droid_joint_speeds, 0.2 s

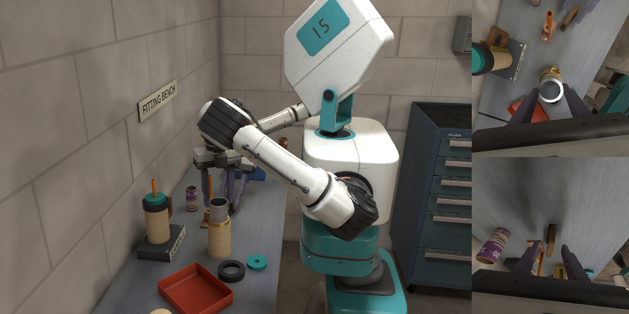R joints 106 84 -121 117 -67 52 125, 393 -265 54, 15 55 -82, -96 27 0, 54. L joints 127 5 -110 95 -53 74 18, 381 -31 188, 0 0 -100, -87 -50 0, 61. Torso joints 354. Base. Camera 161 956 748, 15 -91 -39, -99 -16 -1

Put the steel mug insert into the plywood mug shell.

[-0.13, -0.07, -0.10, -0.07, -0.01, -0.20, -0.10, 0.72, -0.18, -0.06, -0.18, 0.14, -0.20, -0.30, 0.11, 0.60, 0.006, 0.000, 0.000, 0.00]
